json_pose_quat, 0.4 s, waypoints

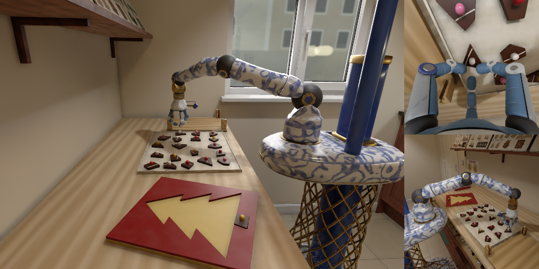R 568 -355 58, 0 1 -100, 69 73 1, 20, tips 0 -18 132, 16 9 133, -15 9 132. Base. Camera 525 908 435, -6 -95 -32, -100 6 2
{"arm": {"position": [0.568, -0.355, 0.058], "rotation": [0.003, -0.370, -0.929, -0.006], "gripper": 0.020, "thumb": [0.000, -0.018, 0.132], "index": [0.016, 0.009, 0.133], "middle": [-0.015, 0.009, 0.132]}, "base": [0.000, 0.000, 0.000]}

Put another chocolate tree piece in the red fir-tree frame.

{"arm": {"position": [0.567, -0.352, 0.020], "rotation": [-0.001, -0.370, -0.929, -0.005], "index": [0.015, 0.009, 0.133]}}
